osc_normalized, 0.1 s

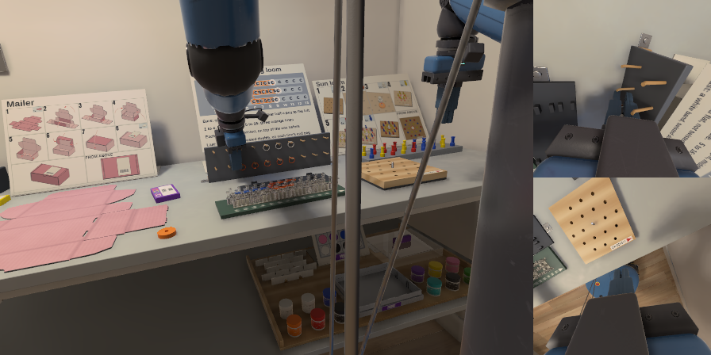R 435 -187 163, 14 0 -99, 0 -100 0, 2. L 604 295 52, 42 7 -90, 86 28 43, 9. Base. Camera -223 173 250, 96 4 -28, 2 -100 -8

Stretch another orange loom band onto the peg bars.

[0.000, 0.000, 0.000, 0.000, 0.000, 0.000, 0.88, -0.001, 0.004, 0.005, -0.009, 0.007, -0.004, 0.88, 0.000, 0.000, 0.000]
